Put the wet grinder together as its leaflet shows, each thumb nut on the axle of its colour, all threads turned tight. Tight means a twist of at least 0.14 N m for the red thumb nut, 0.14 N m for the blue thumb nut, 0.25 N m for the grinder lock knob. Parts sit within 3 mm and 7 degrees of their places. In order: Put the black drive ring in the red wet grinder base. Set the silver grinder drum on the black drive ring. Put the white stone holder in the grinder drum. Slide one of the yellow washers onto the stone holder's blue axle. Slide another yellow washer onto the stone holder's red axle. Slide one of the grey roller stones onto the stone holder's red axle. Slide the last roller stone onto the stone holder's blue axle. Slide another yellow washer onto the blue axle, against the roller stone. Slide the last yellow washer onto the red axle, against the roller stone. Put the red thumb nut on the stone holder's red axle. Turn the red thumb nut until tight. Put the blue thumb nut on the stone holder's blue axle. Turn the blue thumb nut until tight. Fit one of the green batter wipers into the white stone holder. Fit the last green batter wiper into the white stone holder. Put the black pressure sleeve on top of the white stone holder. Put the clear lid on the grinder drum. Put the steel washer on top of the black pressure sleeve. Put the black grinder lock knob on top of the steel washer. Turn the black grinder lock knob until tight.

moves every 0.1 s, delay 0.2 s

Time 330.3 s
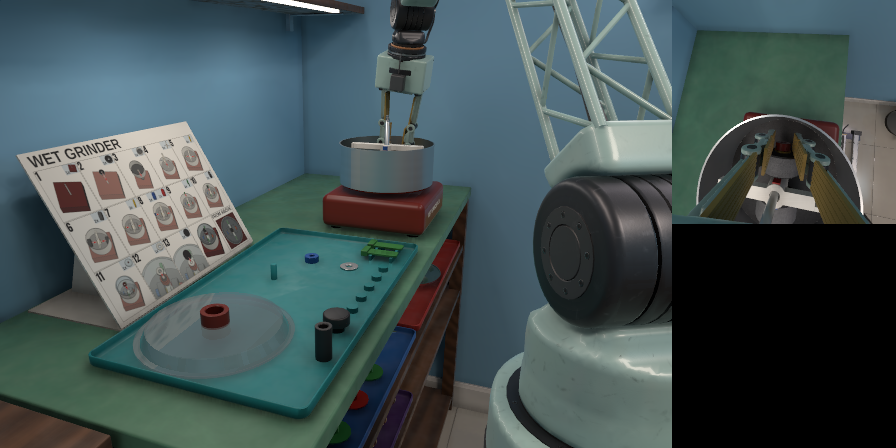C518 R542559590491597523591517463035e561417470

hold
R500499500500500499500
R498499500497500493500
R497499501494500486490
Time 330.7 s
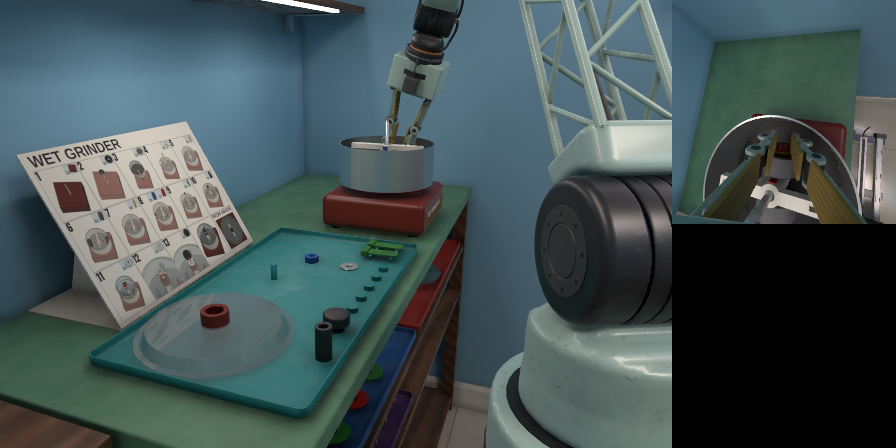C518 R543559590480594526589529464026e566415469

R495500501492500480500
R495500501492500478500
R495500501493500477500
R496500501493501478500
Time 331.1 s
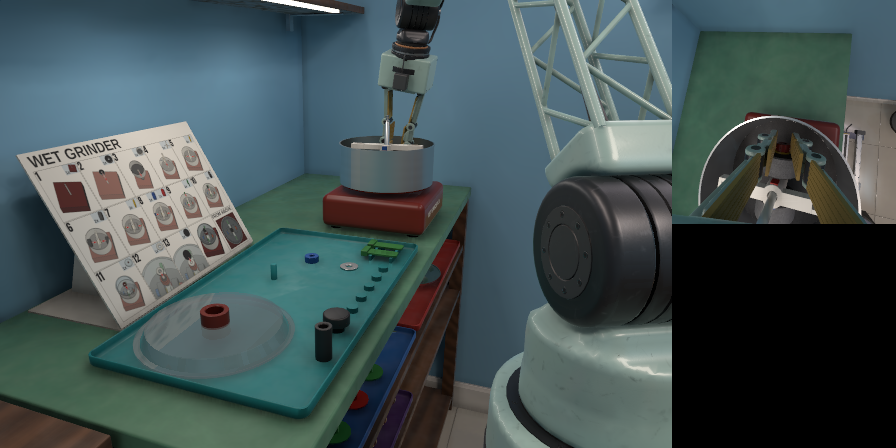C518 R542559590495598519592512463026e559418472

R496500501493501479500
R496500501493501481500
R497499501495501485500
R498499501497500489500
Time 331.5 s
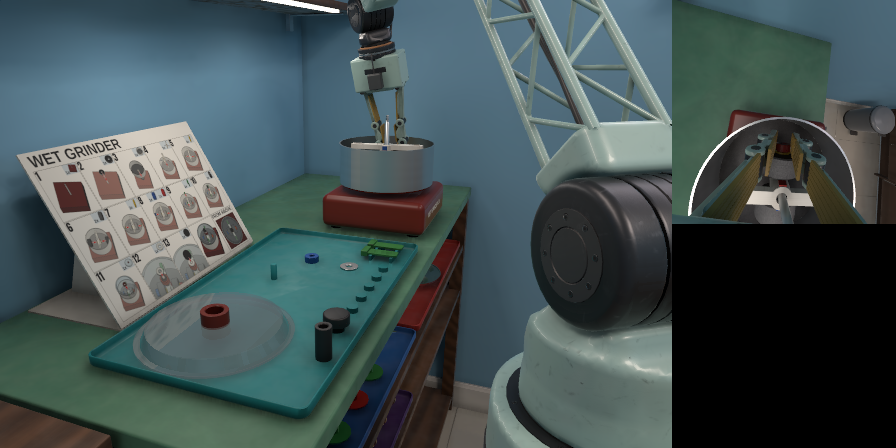C518 R541559591523597509591482464026e546427479

hold
hold
R499498500500501498500
hold
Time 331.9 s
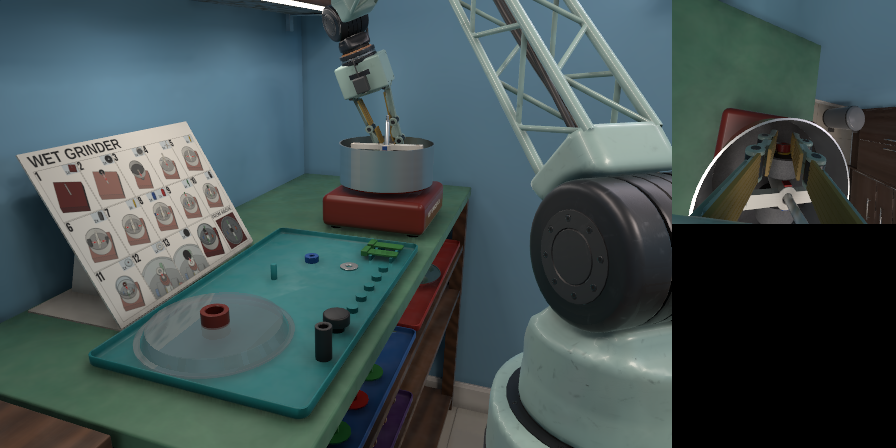C518 R540560591536593504588467465026e539434484

hold
R500499500500501499510
R500499500499501499509
hold
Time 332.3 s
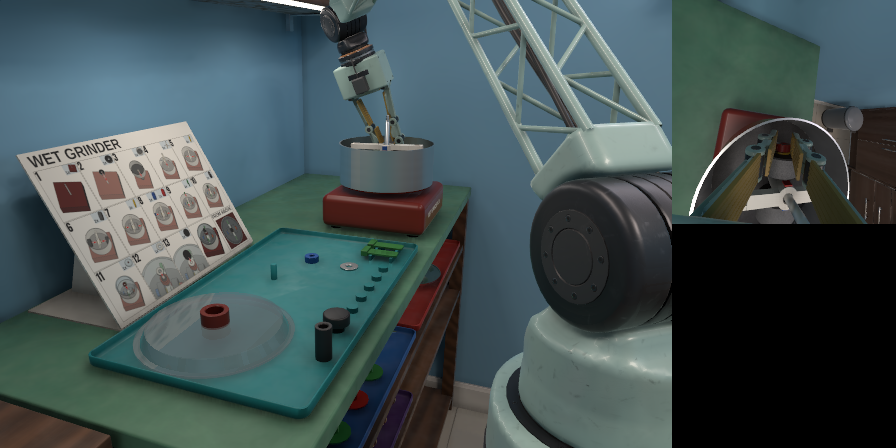C518 R540559591537593504588467465026e539434484

R499500500
R500500500500500499500
hold
hold
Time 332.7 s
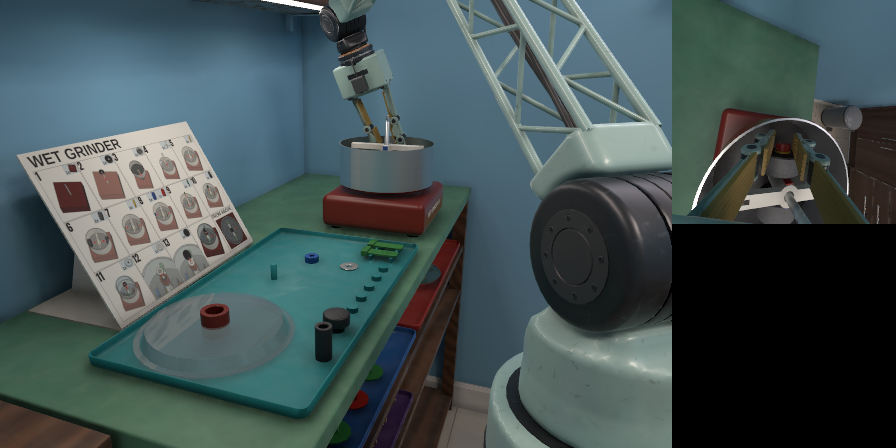C518 R540559591537593503587466465035e538434484

hold
hold
R501500499503500507500
R502500498505500515500
R506498498508500521500
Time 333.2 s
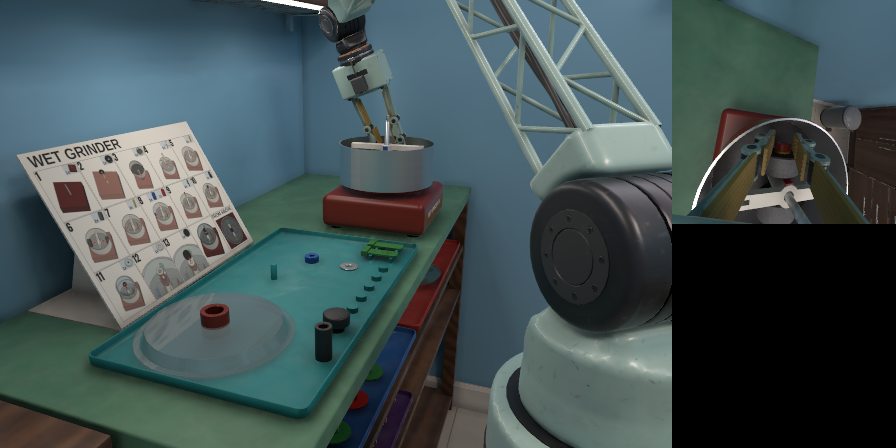C518 R540559591538593503587466465036e538434484

R504499499509500525500
R505498498510500527500
R505497498510499527500
R505498498509499525500
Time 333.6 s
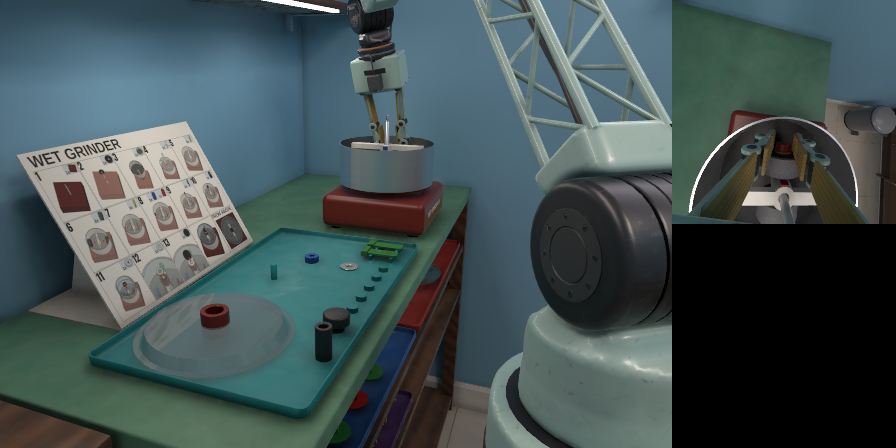C518 R541560591515598512592490462035e549424477

R505499499507500521484
R503499500504500513500
R501499501502500506500
hold
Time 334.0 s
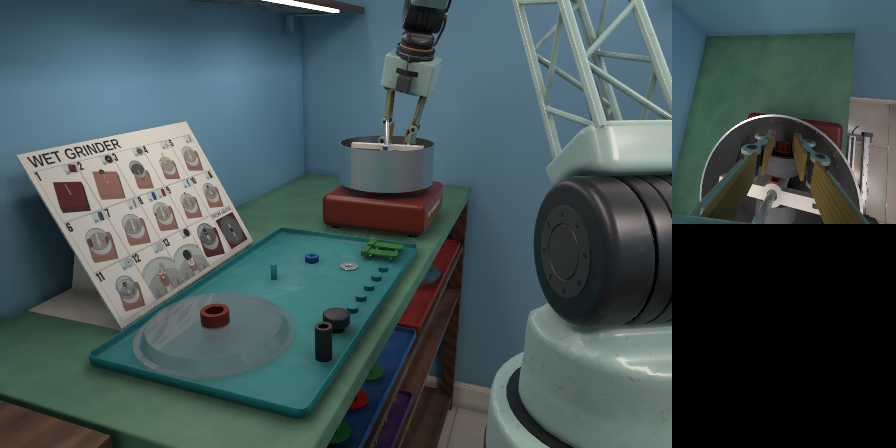C518 R542559590485596525590524464035e564416469

hold
hold
R500499500499500499500
R499499501497500492490
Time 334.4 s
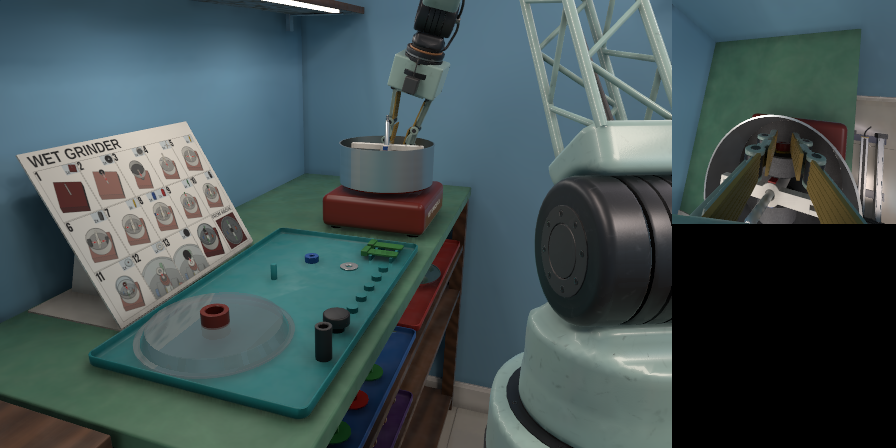C518 R543559590480594527589529464027e566415468

R497499501494500485500
R496500501493500480500
R496500502492500478500
R496499502492500477500
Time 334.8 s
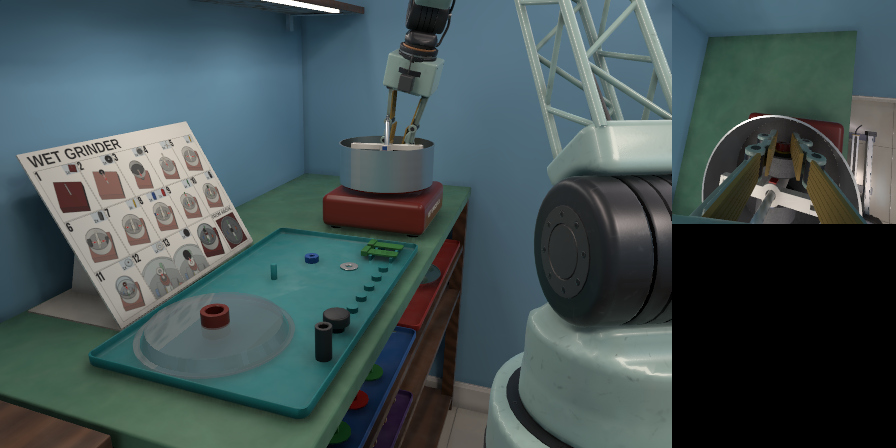C518 R542559590488597522591520464027e562417470

R495499502492501476500
R496499502494501478500
R496499502495500480500
R497499501496500485500
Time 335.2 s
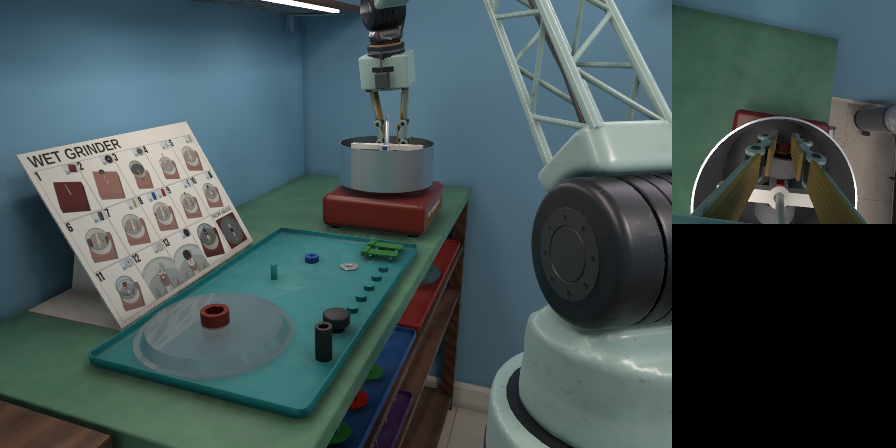C518 R541559591516598510592489463026e549425478

R498499501496501489500
R499499500498501493500
hold
hold
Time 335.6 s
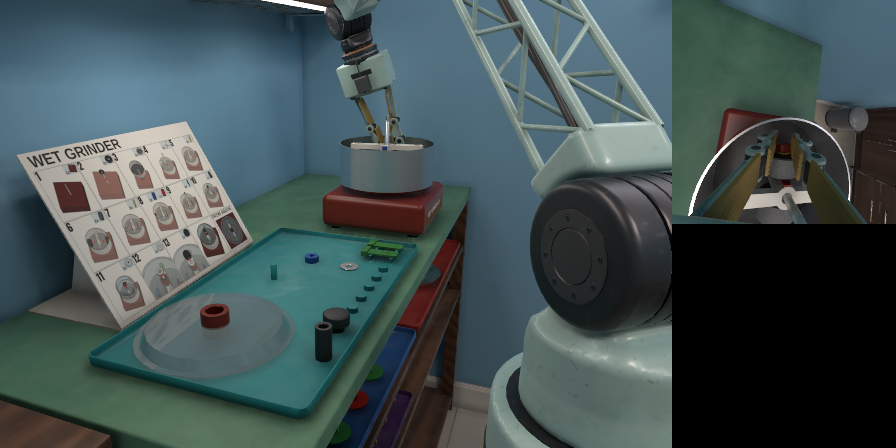C518 R540559591535594504588469465026e540433483

R500499500500500499510
R500499500499501499508
hold
hold
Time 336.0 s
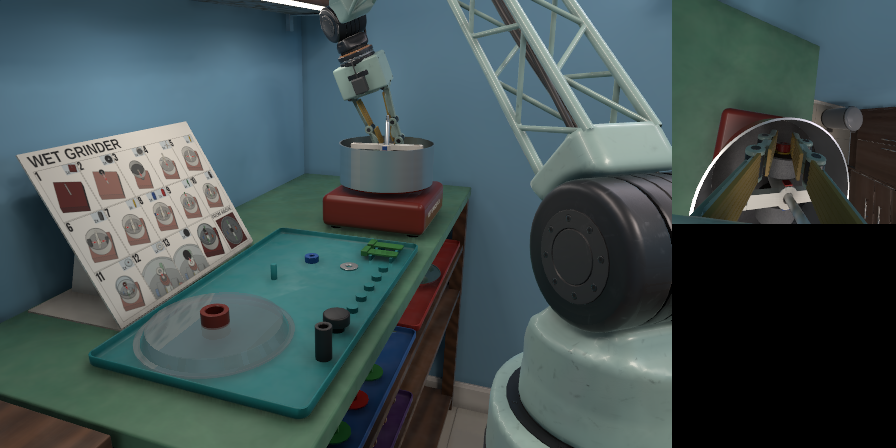C518 R540559591537593504587466465026e539434484

R500500500
R500500500500500500500
hold
hold
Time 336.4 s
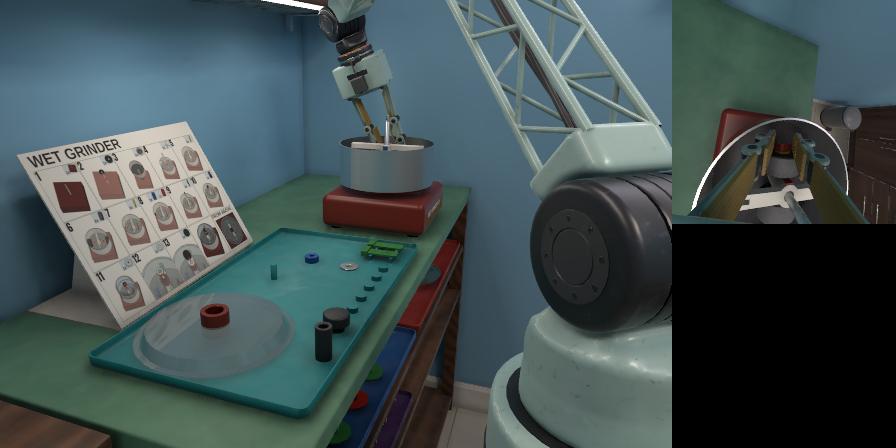C518 R540559591538593503587466464035e538435484

hold
hold
R500491500501500507500
R500480500503500514500
R505467498504502522500
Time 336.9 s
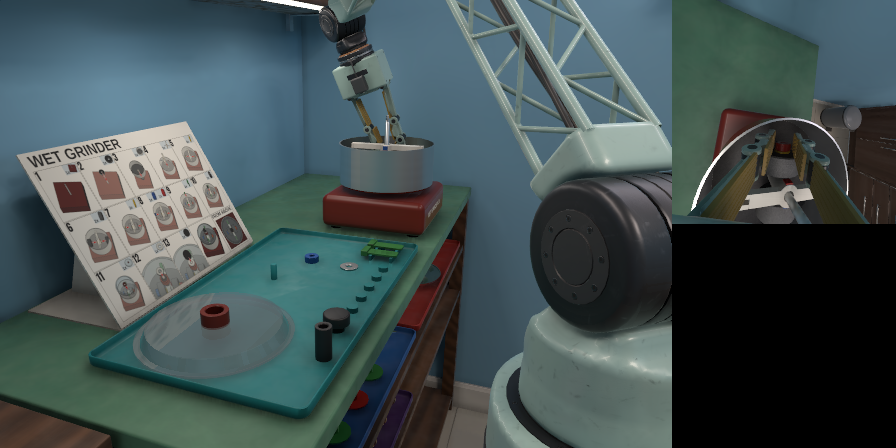C518 R539559591537593503587466465035e538434484

R504463497503504526500
R506455499503509522500
R502448499502513515500
R498450496501517508500
